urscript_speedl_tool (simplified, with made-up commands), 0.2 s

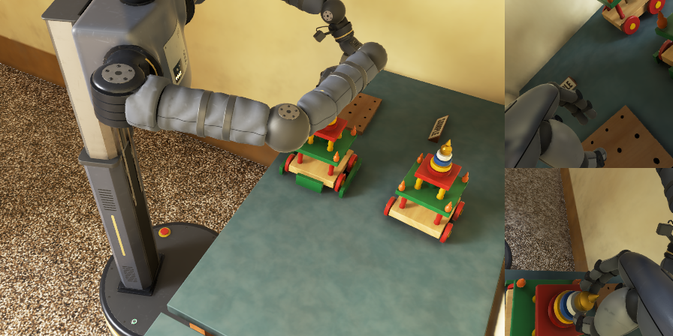R 207 849 1074, 0 100 0, -46 0 89, 30, tips 14 24 124, 23 69 125, 7 69 125, -10 40 66, -21 39 59. L 313 948 1308, 0 100 0, -79 0 61, 40, tips 15 -19 124, 24 -74 125, 7 -74 125, -10 -40 66, -22 -39 59. Base. Camera 1101, 0 71 70, 100 0 0

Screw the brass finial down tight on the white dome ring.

right: speedl(in_tool([0.000, -0.002, -0.004, -0.02, 0.00, -1.87]), a=5)
right: rq_move(176)
right: set_thumb([0.000, 0.000, 0.000])
right: set_index([0.000, 0.000, 0.000])
right: set_middle([0.000, 0.000, 0.000])
right: set_ring([0.000, 0.000, 0.000])
right: set_little([0.000, 0.000, 0.000])
left: speedl(in_tool([0.000, 0.000, 0.000, 0.00, 0.00, 0.00]), a=5)
left: rq_move(150)
left: set_thumb([0.000, 0.000, 0.000])
left: set_index([0.000, 0.000, 0.000])
left: set_middle([0.000, 0.000, 0.000])
left: set_ring([0.000, 0.000, 0.000])
left: set_little([0.000, 0.000, 0.000])
set_base([0.000, 0.000, 0.00])
